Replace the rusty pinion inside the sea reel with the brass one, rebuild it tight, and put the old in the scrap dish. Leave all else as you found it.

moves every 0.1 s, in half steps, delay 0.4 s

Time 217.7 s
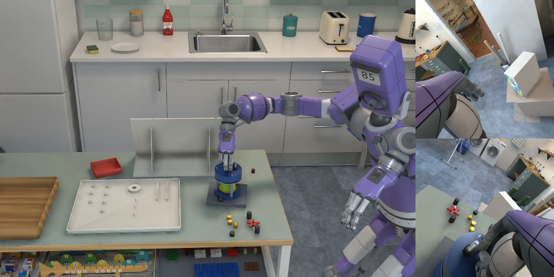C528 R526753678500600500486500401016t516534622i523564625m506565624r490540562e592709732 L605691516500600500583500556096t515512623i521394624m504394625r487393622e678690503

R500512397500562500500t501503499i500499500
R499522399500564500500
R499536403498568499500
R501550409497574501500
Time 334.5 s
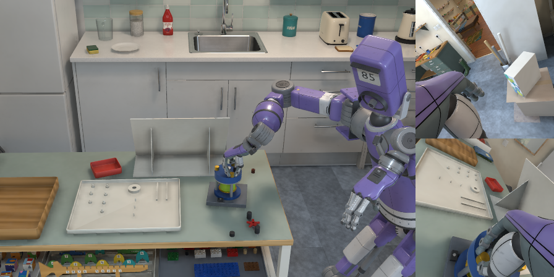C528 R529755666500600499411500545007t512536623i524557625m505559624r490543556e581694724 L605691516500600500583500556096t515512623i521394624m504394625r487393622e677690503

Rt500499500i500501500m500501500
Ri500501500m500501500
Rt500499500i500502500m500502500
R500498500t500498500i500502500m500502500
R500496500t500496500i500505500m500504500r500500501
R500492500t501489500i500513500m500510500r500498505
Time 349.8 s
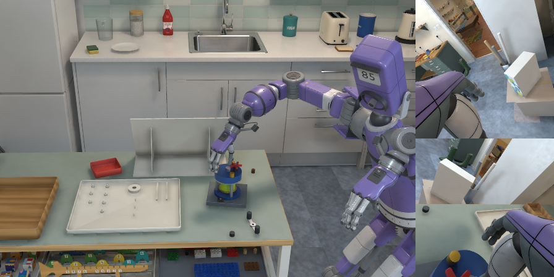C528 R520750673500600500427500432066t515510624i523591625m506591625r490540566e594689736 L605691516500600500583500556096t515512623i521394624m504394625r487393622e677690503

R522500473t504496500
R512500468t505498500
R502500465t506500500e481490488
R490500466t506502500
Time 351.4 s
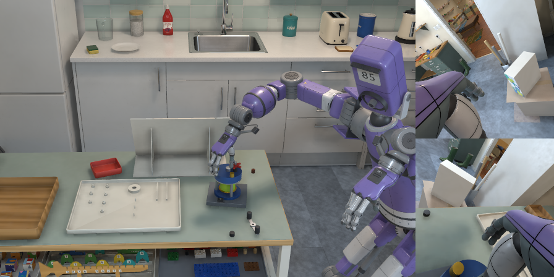C528 R520750667500600500427500432069t520506625i523591625m506591625r490540566e591688734 L605691516500600500583500556096t515512623i521394624m504394625r487393622e677690503

R534500499t500493499
R530500488t502494500
R527500478t504495500
R519500471
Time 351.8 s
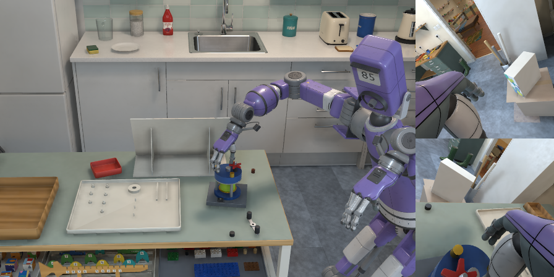C528 R523750674500600500427500432068t512508624i523591625m506591625r490540566e596689738 L605691516500600500583500556096t515512623i521394624m504394625r487393622e677690503

R508500466t506498500
R495500466t506500501e475490483
R485500468t505502501
R474498476t504504501
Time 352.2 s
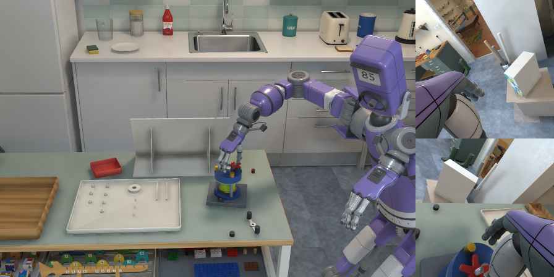C528 R529750673500600500427500432075t510501624i523591625m506591625r490540566e599690740 L605691516500600500583500556096t515512623i521394624m504394625r487393622e677690503

R470500485t503506501
R475500492t501507501
Rt499508500
Rt497507500
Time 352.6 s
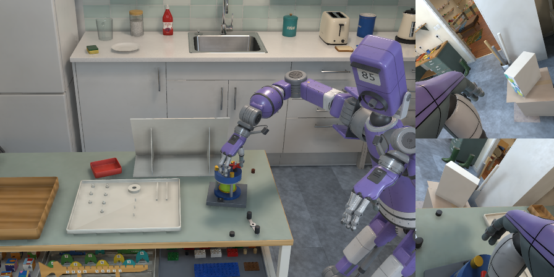C528 R529750666500600500427500432079t515496624i523591625m506591625r490540566e595688737 L605691516500600500583500556096t515512623i521394624m504394625r487393622e677690503

Rt496506500
hold
R491500504t496503500
R479500512t496502500
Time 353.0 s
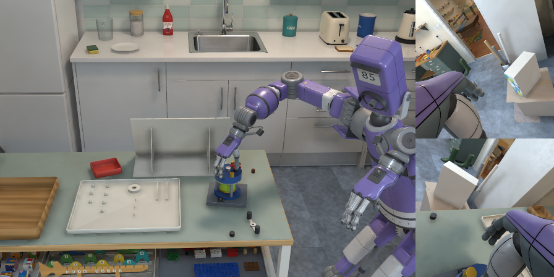C528 R524750664500600500427500432075t519501625i523591625m506591625r490540566e591688734 L605691516500600500583500556096t515512623i521394624m504394625r487393622e677690503

R472500520
R478502527t495501500
R491502531t495499500
R500500536t495497500
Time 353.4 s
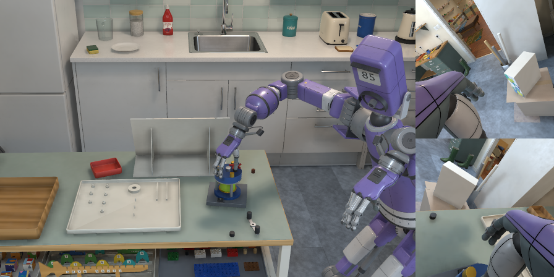C528 R524750664500600500427500432071t517505624i523591625m506591625r490540566e591688734 L605691516500600500583500556096t515512623i521394624m504394625r487393622e677690503

R512500533
R522500527t498495499
R529500517t499494499
R534500508t501493499
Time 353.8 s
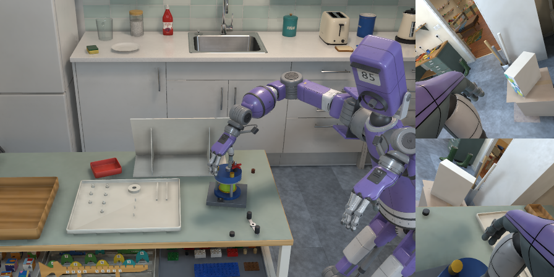C528 R520750669500600500427500432068t515508625i523591625m506591625r490540566e592688734 L605691516500600500583500556096t515512623i521394624m504394625r487393622e677690503

R534500495t502494499
R530500484t503494500
R523500476t504496500
R516500468t505497500
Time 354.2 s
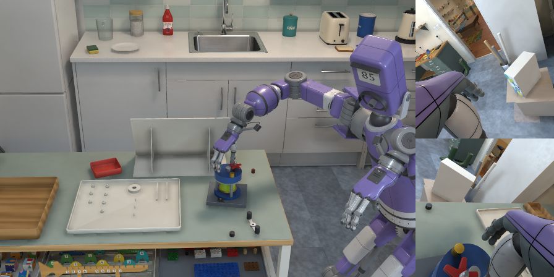C528 R522750674500600500427500432069t512507625i523591625m506591625r490540566e597689738 L605691516500600500583500556096t515512623i521394624m504394625r487393622e677690503

R503500463t506500500
R490500466t506502501e475492483
R480500472t505503501e471488478
R472500479t503504501
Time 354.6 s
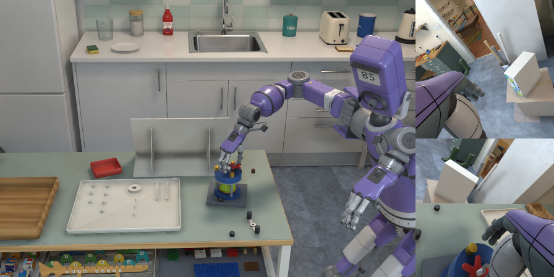C528 R529750672500600500427500432076t511500624i523591625m506591625r490540566e599690740 L605691516500600500583500556096t515512623i521394624m504394625r487393622e677690503

R468502488t502506501
R466500501t500507501
R469500513t498507501
R472500524t496507500
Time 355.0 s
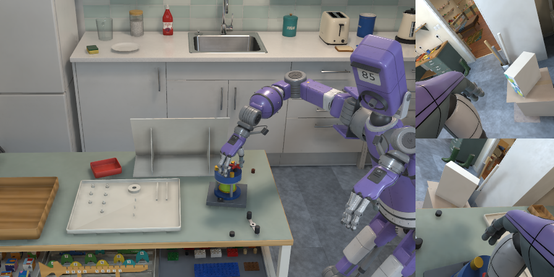C528 R528750666500600500427500432079t516497624i523591625m506591625r490540566e595688737 L605691516500600500583500556096t515512623i521394624m504394625r487393622e677690503

R482500522t495505500
R491502513t493502499
Rt494499499
Rt495497499
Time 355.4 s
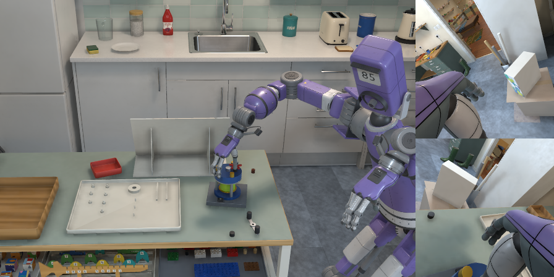C528 R522750665500600500427500432074t520502625i523591625m506591625r490540566e591688734 L605691516500600500583500556096t515512623i521394624m504394625r487393622e678690503

Rt496495500
R501500503t496494500
R501500507t497494500
R500500509t498494500
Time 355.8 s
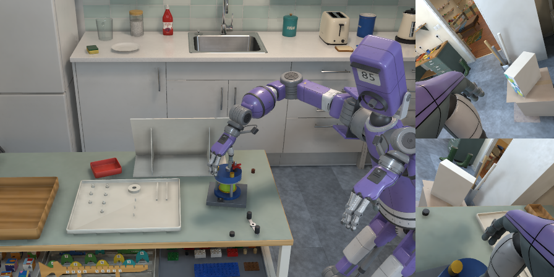C528 R519751668500600500427500432067t516509624i523591625m506591625r490540566e591688734 L605691516500600500583500556096t515512623i521394624m504394625r487393622e677690503

R499500511
R500498513t499495499
R503500513t500495499
R503500513
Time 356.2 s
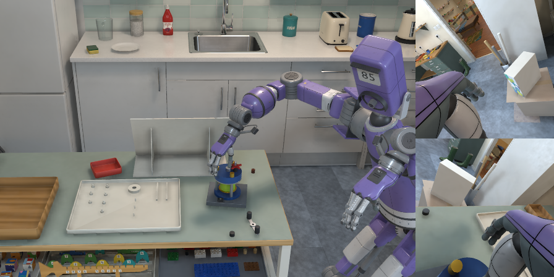C528 R519751668500600500427500432070t513506624i523591625m506591625r490540566e591688734 L605691516500600500583500556096t515512623i521394624m504394625r487393622e677690503

R505500512t500493499
R505500512
R507502513t498490499
R510502512t498488499
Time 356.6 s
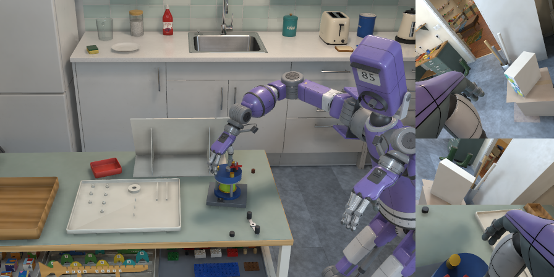C528 R519750670500600500427500432071t514505625i523591625m506591625r490540566e592689735 L605691516500600500583500556096t515512623i521394624m504394625r487393622e677690503

R511500510t498489499
R512500508t500490499
R513500506
R513500506t502492499
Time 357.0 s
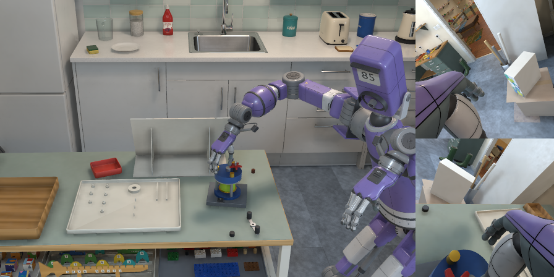C528 R520750672500600500427500432069t515506624i523591625m506591625r490540566e594689736 L605691516500600500583500556096t515512623i521394624m504394625r487393622e677690503

R513500504t503493499
R514500503t504493499
R515502501t505494499
R513502500t506494499
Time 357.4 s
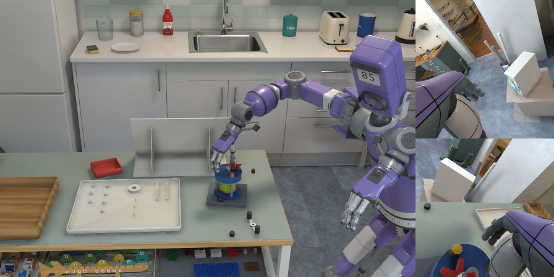C528 R521750674500600500427500432074t512502624i523591625m506591625r490540566e596689737 L605691516500600500583500556096t515512623i521394624m504394625r487393622e677690503

R516500499t507494500
R517500497t508494500
R515500496t509494500
R516502495t510494499
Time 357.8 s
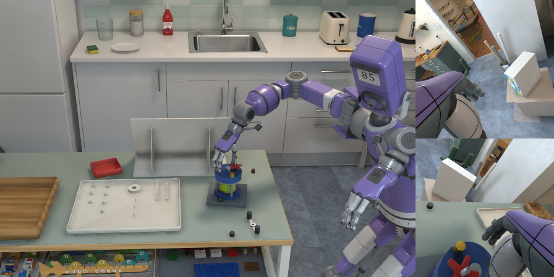C528 R523750675499600500427500432074t511502624i523591625m506591625r490540566e597689739 L605691516500600500583500556096t515512623i521394624m504394625r487393622e677690503

R499500502t511494499
Rt512494499
R498500499t511495500
Rt508497500
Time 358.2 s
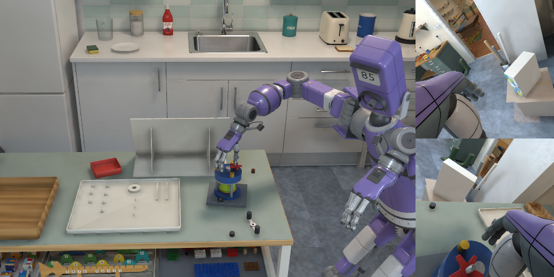C528 R525750675499600500427500431073t511503624i523591625m506591625r490540566e599689740 L605691516500600500583500556096t515512623i521394624m504394625r487393622e677690503

Rt508498500
Rt507499500
R502502496t507499500
R497502496t507499500
R496500496t506500500
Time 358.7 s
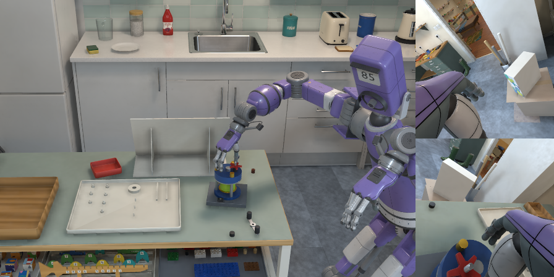C528 R525750676500600500427500431074t516502624i523591625m506591625r490540566e598690739 L605691516500600500583500556096t515512623i521394624m504394625r487393622e677690503

hold
Rt504502500
Rt503502500
R502498496
R502496496t502502500
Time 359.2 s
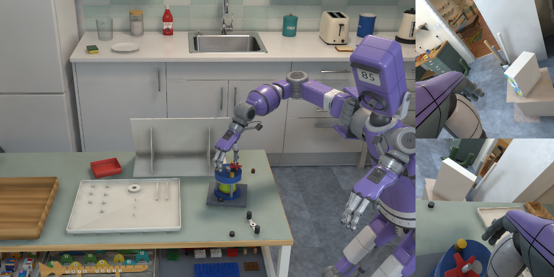C528 R524750676500600500427500431075t518501624i523591625m506591625r490540566e598689739 L605691516500600500583500556096t515512623i521394624m504394625r487393622e677690503

R502484496
R502462496t501502501
R512450481500506500500t500502501
R529452452500512500500t497500500
R544474426500520500500t496499500
R552496410500524500500
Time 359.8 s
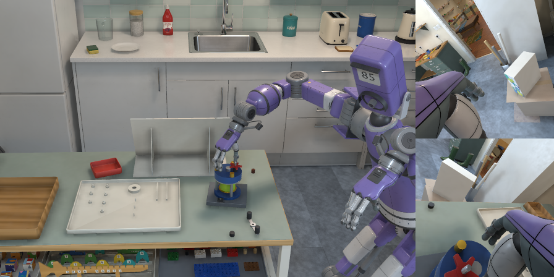C528 R524749676500600500427500432073t518503624i523591625m506591625r490540566e598689739 L605691516500600500583500556096t515512623i521394624m504394625r487393622e677690503

R555516409500526500500e460490469
R556526407500528500500
R553540412498532499500
R544562426498534499500
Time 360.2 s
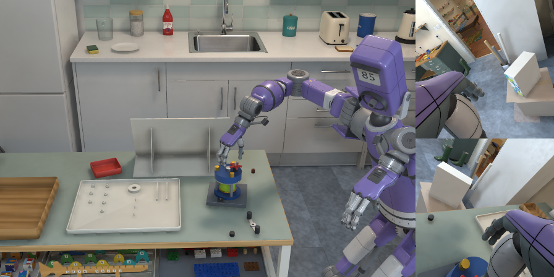C528 R530741667500600500422500438072t517504624i523591625m506591625r490540566e597687738 L605691516500600500583500556096t515512623i521394624m504394625r487393622e678690503

R531582446498532499500
R518594469500526500500e458542450
R509590487500520500500e473540464
R502570496e488532480
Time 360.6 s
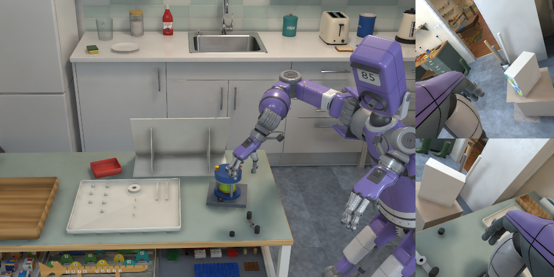C528 R541746648500600501411500455073t515503624i523591625m506591625r490540566e587687730 L605691516500600500583500556096t515512623i521394624m504394625r487393622e678690503

R502546501
hold
R500504500
hold
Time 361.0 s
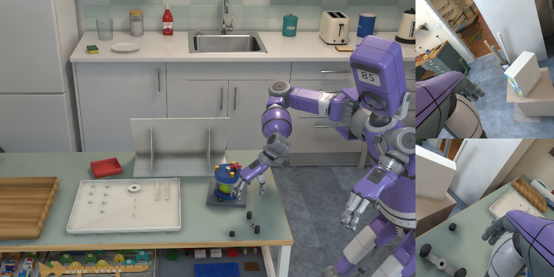C528 R545764640500600501404500472073t515503624i523591625m506591625r490540566e578694720 L605691516500600500583500556096t515512623i521394624m504394625r487393622e678690503

hold
R503518499t500505500i500494500m500494500
R503538499t500511500i500488500m500489500
R503554499498502499500t500511500i500488500m500488500
R502556501t500511500i500488500m500488500
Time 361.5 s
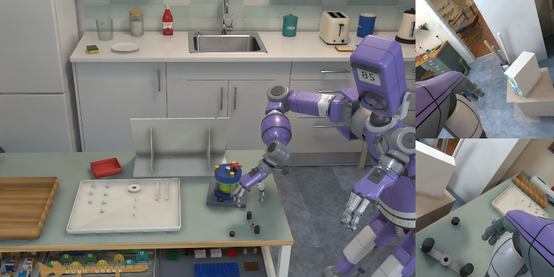C528 R545770640500600500404500474073t515503624i523591625m506591625r490540566e578697719 L605691516500600500583500556096t515512623i521394624m504394625r487393622e677690503

R502546501t500510500i500488500m500488500
R500532500t500510500i500493500m500490500e497512492
R500516500t500508500i500495500m500495500
Rt500503500i500498500m500498500
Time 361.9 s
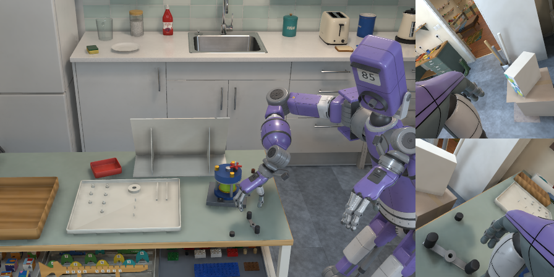C528 R546776640500600500403500474055t515511625i523581625m506581625r490540566e577701718 L605691516500600500583500556096t515512623i521394624m504394625r487393622e677690503

Ri500499500
Rt500504499i500497500m500497500r500500499
Rt500503500m500498500r500499500
Rt500505500i500495500m500496500r500499500
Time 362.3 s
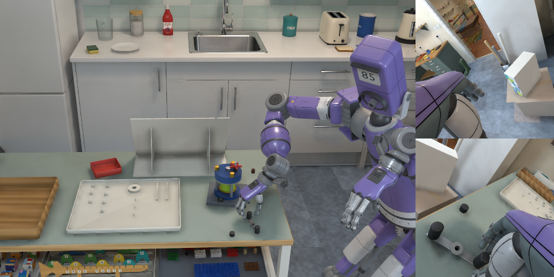C528 R546783640500600500403500474032t515523625i523570625m506569625r490540566e577704716 L605691516500600500583500556096t515512623i521394624m504394625r487393622e677690503

Rt500504500i500495500m500496500r500500501
Rt500504500i500495500m500496500
Rt500504500i500495500m500495500r500501500
Rt500504500i500495500m500495500
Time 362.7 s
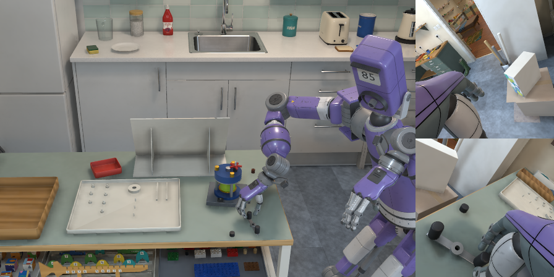C528 R546783640500600500403500474026t515526624i523567625m506567625r490540566e577705716 L605691516500600500583500556096t515512623i521394624m504394625r487393622e677690503

Rt499504500i500495500m500495500
Rt500501500i500499500m500499500
Rt501511497i499496498m500497498r500500499
Rt502520493i499492497m499492496r500500497
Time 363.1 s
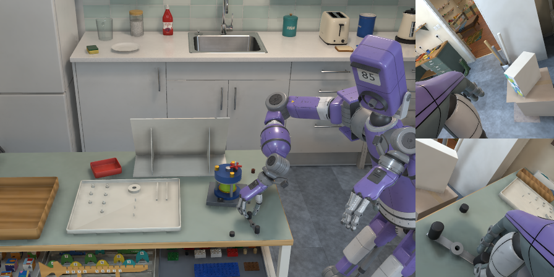C528 R546783640500600499403500474016t516531624i523561626m506562625r490540566e577704716 L605691516500600500583500556096t515512623i521394624m504394625r487393622e677690503

Rt502526489i498489495m499489494
Rt502520492i498490496m499490495r500500497
Rt501516495i498491497m500490496r500500497
Rt501515495
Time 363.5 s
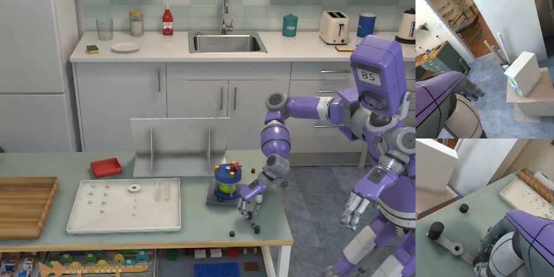C528 R546783640500600499403500474013t515532625i524559626m506560625r490541566e577704716 L605691516500600500583500556096t515512623i521394624m504394625r487393622e677690503

Rr500500497
R500496500502498501500i499492497m500491496r500500497
R500476500502488501500
R500450500500478500500t501517494r500501497
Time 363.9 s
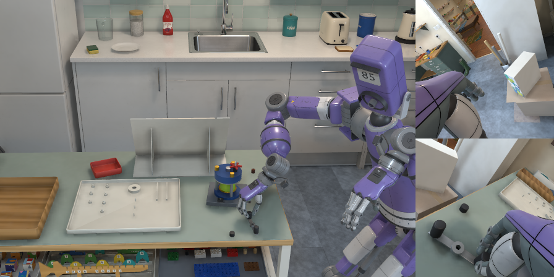C528 R546783640500600500403500474010t516534624i523558625m506560625r490541562e577704716 L605691516500600500583500556096t515512623i521394624m504394625r487393622e677690503

R498420499500466500500
R499402502500456500500t501518494i498492497e524436541
R495390506500448500500t502521492i498491496m499489495r500501499e530426542
R491390513501446498500t502523491i497489496m499488494e534430539
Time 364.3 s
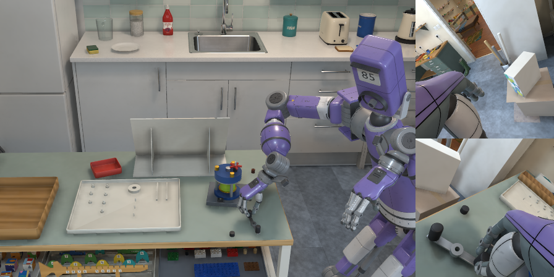C528 R546780640500600500405500469010t516534624i524558625m507560625r490541558e577703717 L605691516500600500583500556096t515512623i521394624m504394625r487393622e677690503

R484394523501444498500t502524491r500501499e538442537
R475402537501442498500
R463414551498444499500
R455434563498446499500
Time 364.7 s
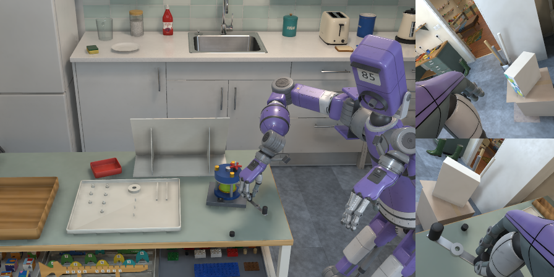C528 R545760641499600501420500441010t516534624i524557625m506560625r490542556e582691725 L605691516500600500583500556096t515512623i521394624m504394625r487393622e677690503

R449448575500448500500
R443456583501446498500
R442470585501444498500
R443480583500440500500
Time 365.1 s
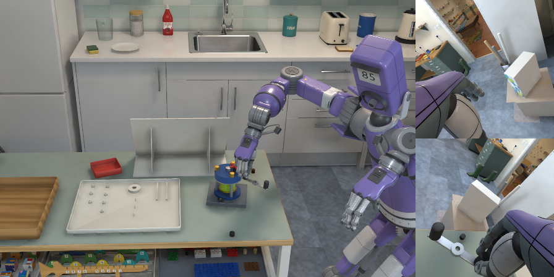C528 R541743648500600501445501417010t516534624i523558625m506560625r490543556e590682732 L605691516500600500583500556096t515512623i521394624m504394625r487393622e677690503

R454492569500448500500e463500466
R465496552500456500500e464498464
R479500528502474501500e475500474
R493500510502490501500e488496487
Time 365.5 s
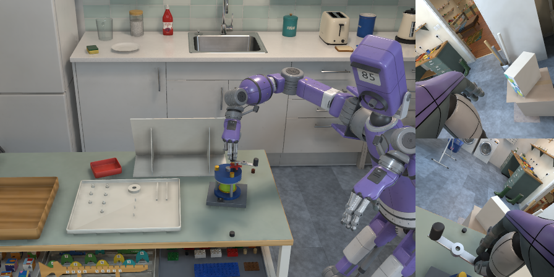C528 R528733667500600500485500401010t516534624i523558625m506560625r490543556e590683732 L605691516500600500583500556096t515512623i521394624m504394625r487393622e677690503

Re499494497
hold
hold
hold
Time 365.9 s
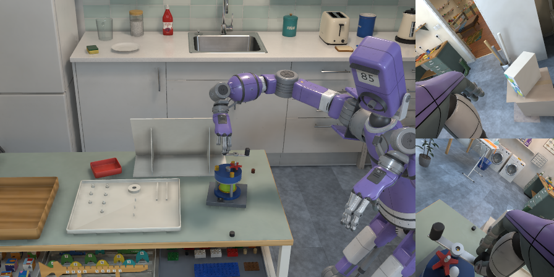C528 R522732676500600499511500401010t516534624i523558625m506560625r490543556e584684726 L605691516500600500583500556096t515512623i521394624m504394625r487393622e678690503

R499514502497500492500
R499530502494500486500
R499536502495500488500
R499530502498500495500
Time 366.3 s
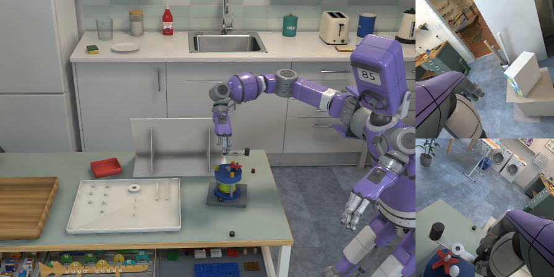C528 R522732676499600500511500401010t516534624i523558625m506560625r490543556e583683726 L605691516500600500583500556096t515512623i521394624m504394625r487393622e677690503

R499516502
hold
R500500500
hold
